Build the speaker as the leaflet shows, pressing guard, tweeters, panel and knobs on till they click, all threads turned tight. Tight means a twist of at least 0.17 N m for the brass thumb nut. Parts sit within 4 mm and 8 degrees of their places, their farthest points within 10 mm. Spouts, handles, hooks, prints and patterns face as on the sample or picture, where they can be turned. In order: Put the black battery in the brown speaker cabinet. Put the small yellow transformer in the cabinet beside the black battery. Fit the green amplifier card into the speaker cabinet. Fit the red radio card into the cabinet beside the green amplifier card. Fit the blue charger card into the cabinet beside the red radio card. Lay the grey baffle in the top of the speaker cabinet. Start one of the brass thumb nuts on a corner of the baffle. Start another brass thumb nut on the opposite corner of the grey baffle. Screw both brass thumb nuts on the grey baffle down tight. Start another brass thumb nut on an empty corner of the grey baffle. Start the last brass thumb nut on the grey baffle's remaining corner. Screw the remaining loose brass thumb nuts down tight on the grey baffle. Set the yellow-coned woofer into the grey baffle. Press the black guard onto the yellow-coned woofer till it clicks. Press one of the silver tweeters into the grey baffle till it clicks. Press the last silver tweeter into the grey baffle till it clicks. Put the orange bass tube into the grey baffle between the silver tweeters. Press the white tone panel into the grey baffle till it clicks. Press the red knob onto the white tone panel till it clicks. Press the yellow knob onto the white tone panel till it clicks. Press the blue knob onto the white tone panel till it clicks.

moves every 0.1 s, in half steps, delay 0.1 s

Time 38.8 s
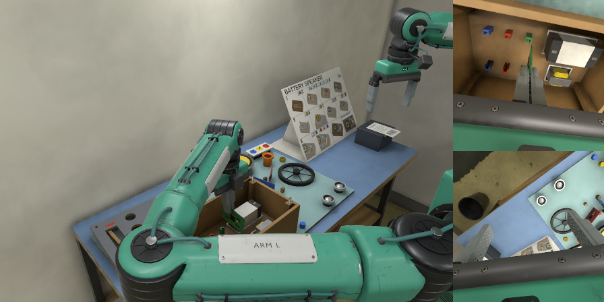C531 R609595466500600500405500469110e701552466 L498649421504600495572500569001e473600333

hold
hold
hold
L502506500
L502516500500502500500
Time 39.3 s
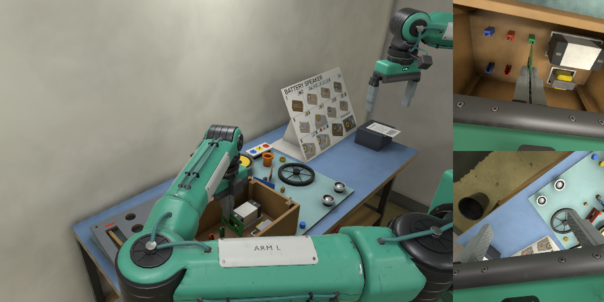C531 R609595466500600500405500469110e701552466 L498650421504600495572501569001e473601333

L502520500
L502516500
L504510496
L506506494
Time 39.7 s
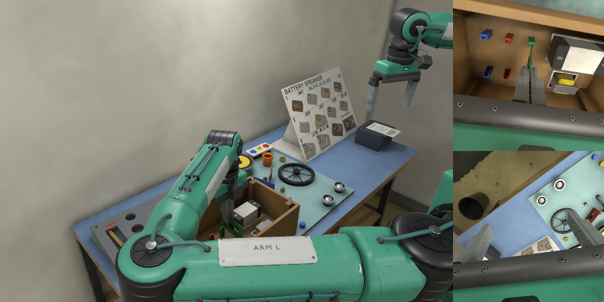C531 R609595466500600500405500469110e701552466 L498655421504600495573501569001e473601333

L506504496498500498500
L502504498494500494500
L500508502490500492500
L498510504490500490500
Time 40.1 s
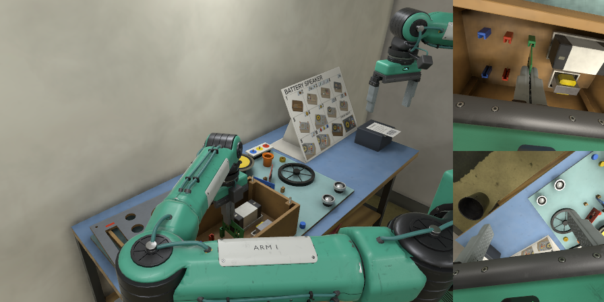C531 R609595466500600500405500469110e701552466 L499656420507599492573500569001e473602334

L498506502492500494500
hold
L502498498500500500500
hold
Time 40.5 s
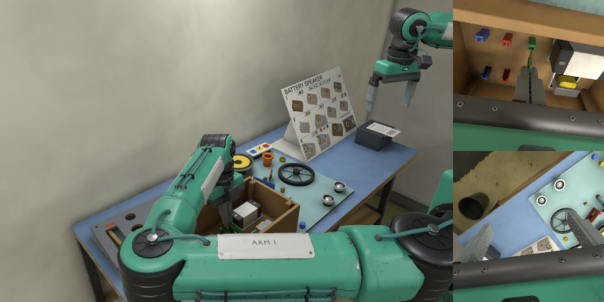C531 R609595466500600500405500469110e701552466 L498658421511599487572501569001e473602336

hold
L502504498
L502512500
L502518500
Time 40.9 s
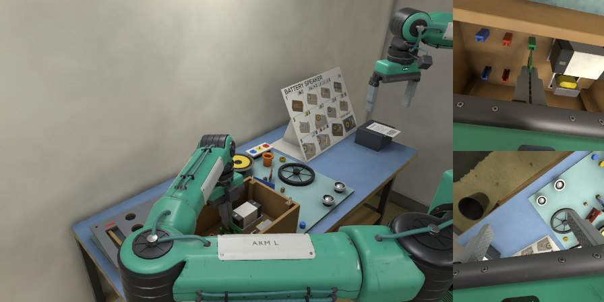C531 R609595466500600500405500469110e701552466 L498659421511599488572500569001e473602336

L502520500
L502518498
L502514498
L502508498
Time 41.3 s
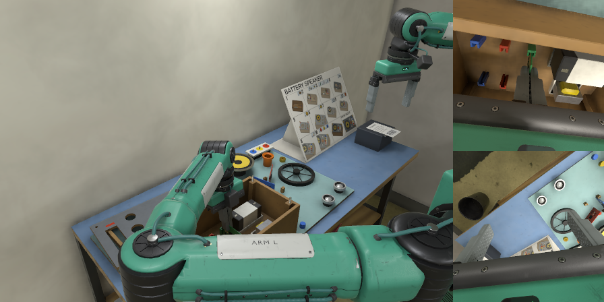C531 R609595466500600500405500469110e701552466 L498663421511599488573500569001e473603336

hold
hold
L502500500500500500510
hold
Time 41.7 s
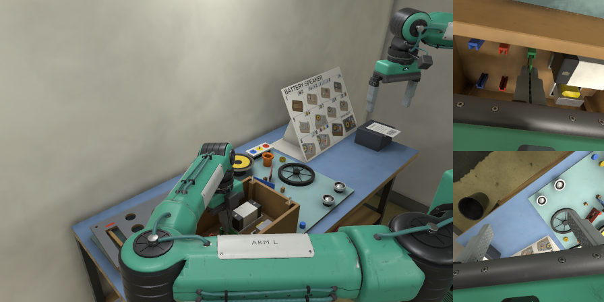C531 R609595466500600500405500469110e701552466 L498664421511599488573500569007e473603336

hold
L502498498
L502488498
L502472498
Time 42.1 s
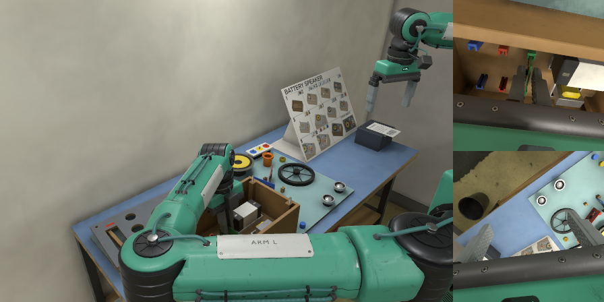C531 R609595466500600500405500469110e701552466 L498663421511599488573500569011e473603336

L502458500500494502500e502486502
L504454504502480502500
L508454510502470502500
L512458516502464502500
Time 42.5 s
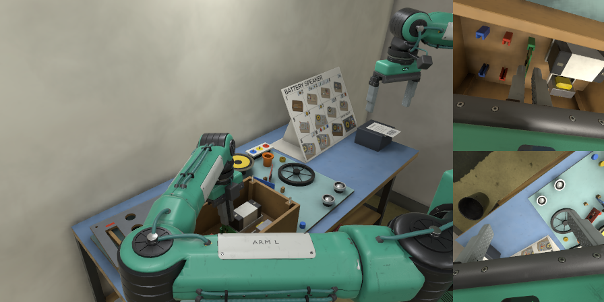C531 R609595466500600500405500469110e701552466 L498655422512599490563500577011e473601336

L514460524502462502500
L518464528500464502500
L522466534500464504509
L524470540502464504500
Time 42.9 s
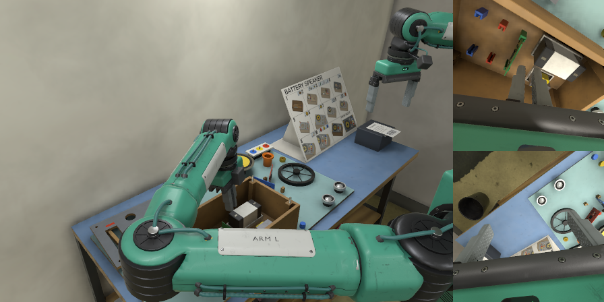C531 R609595466500600500405500469110e701552466 L502647428512599494540500592017e473599341

L526472546502462504500
L528474548500462502500
L530478552500464502500e506478558
L532480556500464504500e506480558
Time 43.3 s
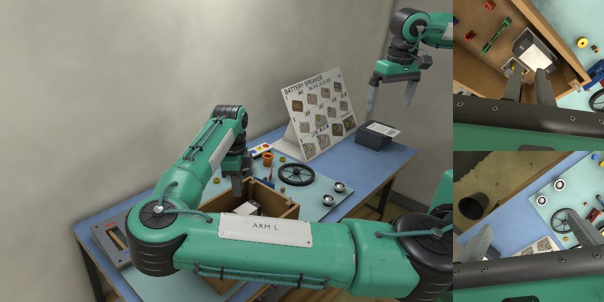C531 R609595466500600500405500469110e701552466 L507642439511599498513500599020e473596351

L534482556502464504500e510486564
L536486558500462504500e512486566
L534490562500462504500e516486570
L536492564500464502500e518488570
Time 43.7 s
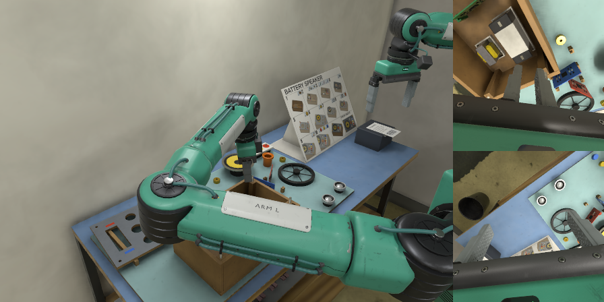C531 R609595466500600500405500469110e701552466 L514639452508600501486500599020e476592364

L536496562500464502500e520490568
L536498560500462504500e524488570
L534500560500462504500e526490568
L536502560500464502500e528492566
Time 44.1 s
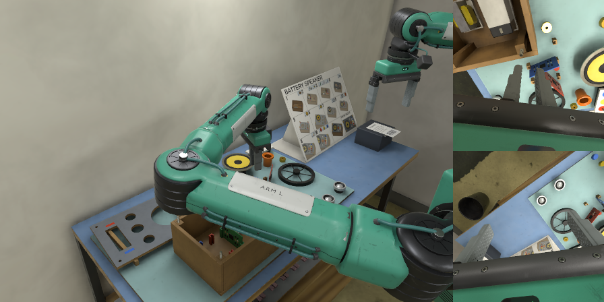C531 R609595466500600500405500469110e701552466 L521639465505600503459500591020e480590378

L534506558500464502500
L532508556500464504500
L530512552498462504500
L530516550498462502500
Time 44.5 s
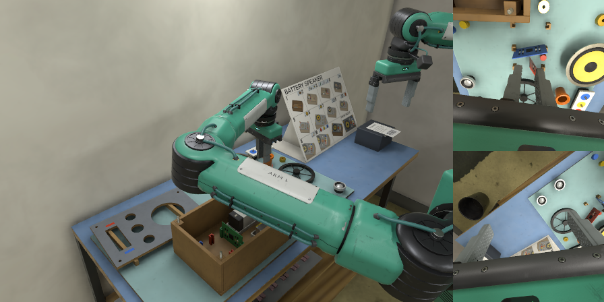C531 R609595466500600500405500469110e701552466 L528641478503600503436499577020e487589391

L528518546500464502500
L526522542500464502500
L522524536498464502500e530504544
L518528530498464502500e528506540
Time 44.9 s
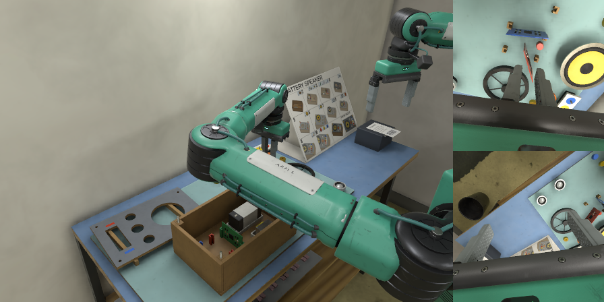C531 R609595466500600500405500469110e701552466 L533647487501600502418499557020e493590401

L516530526498462502500e524510532
L512534518498462502500e522514530
L510532512498466502500e516512520
L506528506498472500500
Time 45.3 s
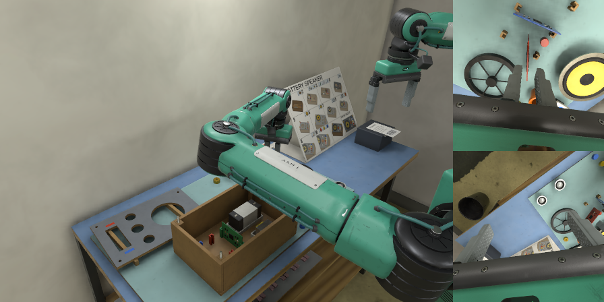C531 R609595467500600500405500469110e701552466 L535654492499600500405499532020e497592406

L504518502500482500500
L502508498
hold
hold
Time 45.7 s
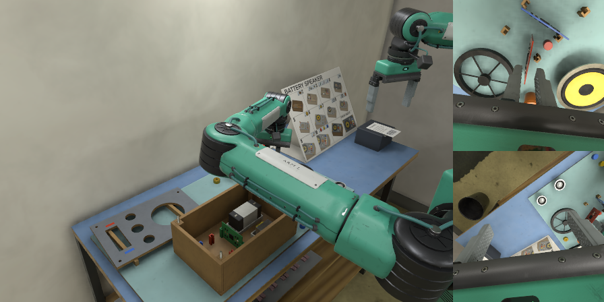C531 R609595466500600500405500469110e701552466 L536657492499600500403499525020e497593407

hold
L502506500
L502518500
L502532498
L502538498
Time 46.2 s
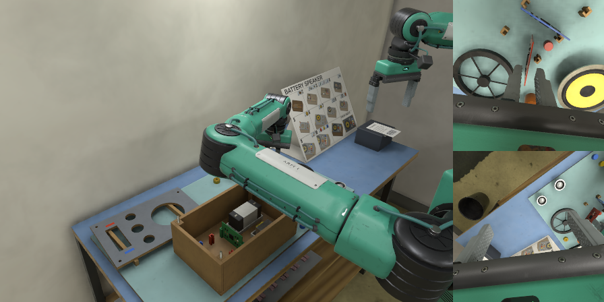C531 R609595466500600500405500469110e701552466 L536659492499600500403499525020e497595407

L502532498500500500500
L502524498
L502512498
hold
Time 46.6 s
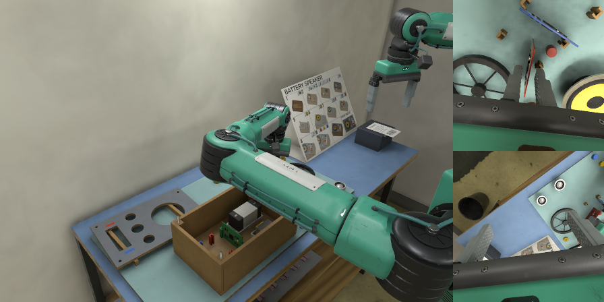C531 R609595466500600500405500469110e701552466 L536666492499600500403499525020e498598408

hold
L500498500500500500480
hold
hold
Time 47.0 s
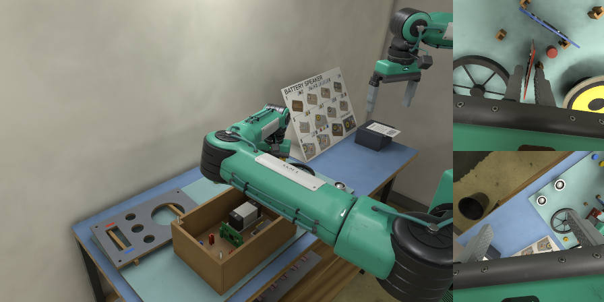C531 R609595466500600500405500469110e701552466 L536667493499600500403499525001e498598408

L502498498
L502496498
L502480498
L500460496500498500500
L498432492502490500500e498464494
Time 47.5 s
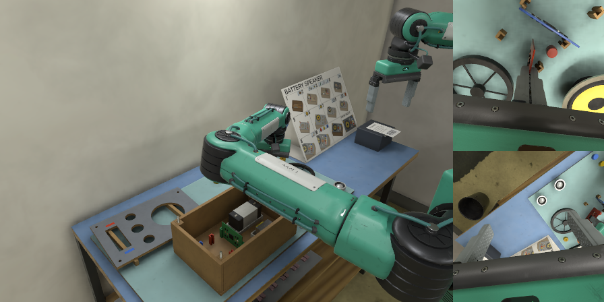C531 R609595467500600500405500469110e701552466 L536664493499600500403499525001e497597408

L496408486502482500500
L488400470502478500500
L480406454502476500500
L470418438502474500500
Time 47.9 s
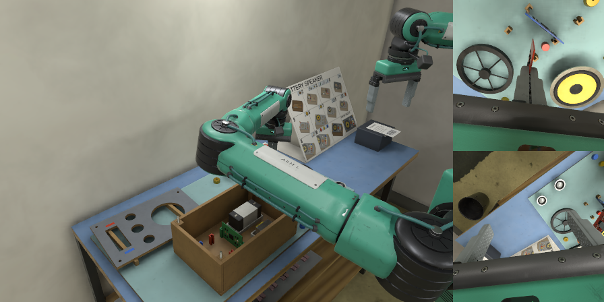C531 R609595466500600500405500469110e701552466 L534646488499600502401499511001e493587401

L464432426502474500500e462470432
L461448416502474500500e459478422
L459458410502474500500e459490416
L457470406502476500500e461500412
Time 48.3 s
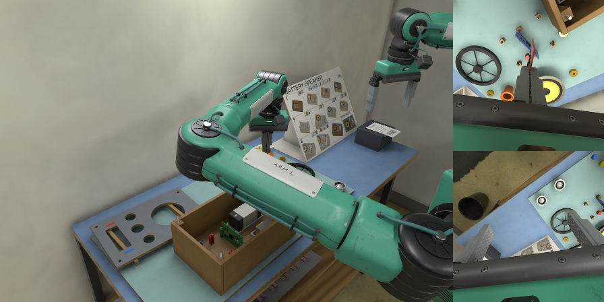C531 R609595466500600500405500469110e701552466 L526632472499600504400499492001e484582383

L455480404500476500500e463510408
L453490402500476500500e467514404
L453498404502478500500e473516402
L455504404502478500500
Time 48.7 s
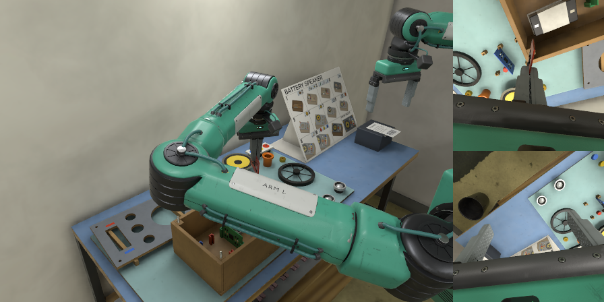C531 R609595466500600500405500469110e701552466 L515629452498600506403499474001e476585361

L457510404500476500500
L457518406500476502500
L457524408502476502500
L457534408502474502500
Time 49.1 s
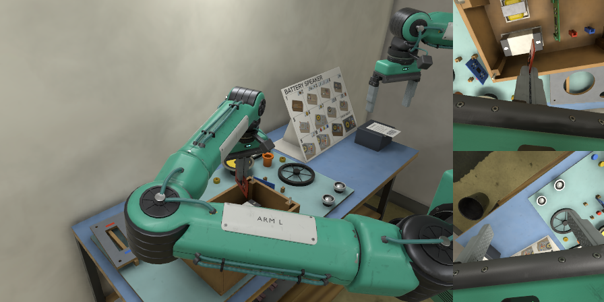C531 R609595466500600500405500469110e701552466 L505633431496600507409499458001e473593338

L459544412502472502500
L464556426502468502500
L472566440502468502500
L484556462500474502500
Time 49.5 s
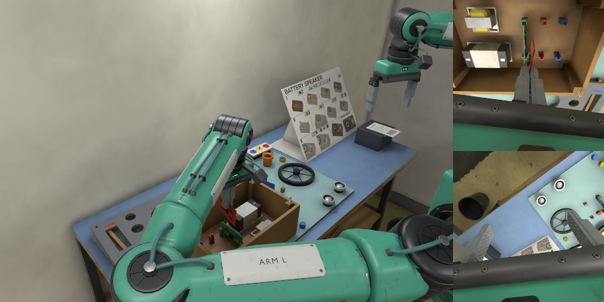C531 R609595466500600500405500469110e701552466 L496643414494599508421500439001e475602319

L494540482500482502500
L500518496
L502504498500498500500
hold
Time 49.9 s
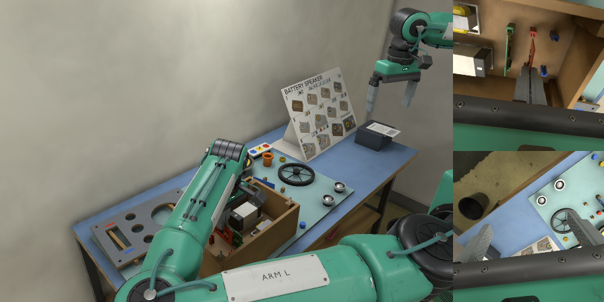C531 R609595467500600500405500469110e701552466 L494651411492599508428499431001e476603316

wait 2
L502498500
hold
L504498502
hold
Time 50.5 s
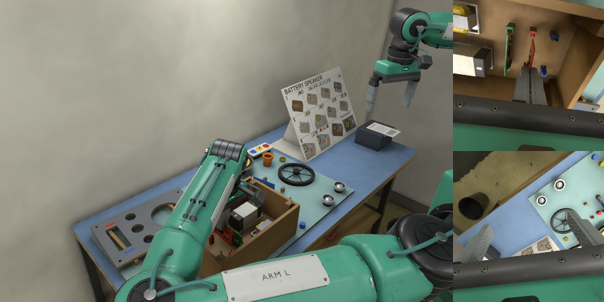C531 R609595466500600500405500469110e701552466 L494651411492599507428499431001e476603316

hold
L502498498
hold
L502500498
L504504496500500502500
L504510494
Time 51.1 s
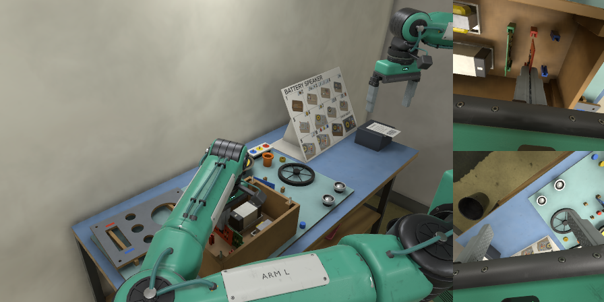C531 R609595466500600500405500469110e701552466 L494652411492599507428499431001e476603316

L504514496
L504514498
L504508496
L504504496
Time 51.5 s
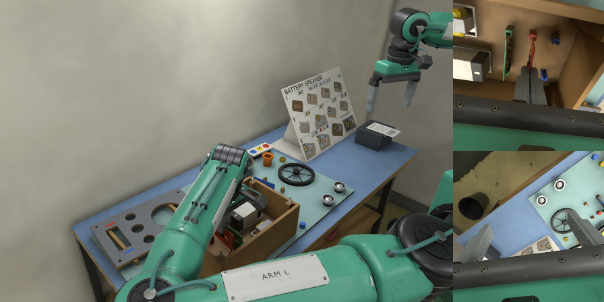C531 R609595466500600500405500469110e701552466 L495655411491599507428499431001e476603316

L504502496496500498500
L502504500492500492500
L500508504488500488500
L498510504490500490500
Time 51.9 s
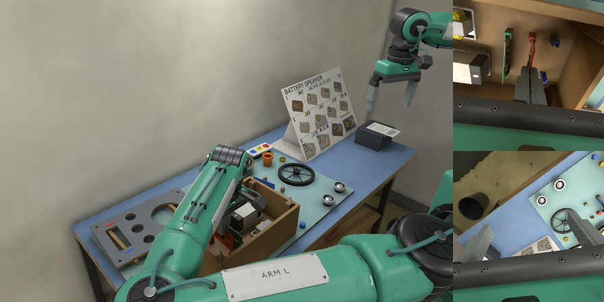C531 R609595466500600500405500469110e701552466 L495655410495600503428499431001e476603318

hold
hold
hold
L500512500
L500520500
